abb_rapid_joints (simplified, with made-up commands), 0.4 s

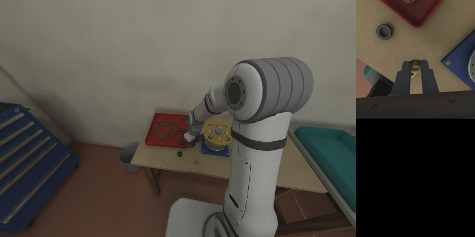R joints -22 18 126 1 36 -26, 440 154 103, 0 1 -100, 74 -67 0, 15. Torso joints 465. Base. Head 10 42. Camera 6 165 703, 73 13 -67, 18 -98 0
MoveAbsJ [-21.9,18.1,125.8,0.5,35.7,-26.4], v10, fine, tool0;
g_MoveTo 14.8;
Set_torso [464.8];
Set_base [0.0,0.0,0.0];
Set_head [10.1,42.0];

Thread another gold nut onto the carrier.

MoveAbsJ [-13.8,12.9,123.8,-0.4,43.0,-77.2], v200, fine, tool0;
g_MoveTo 0.2;
Set_base [-0.1,0.0,0.0];
Set_head [10.0,42.0];
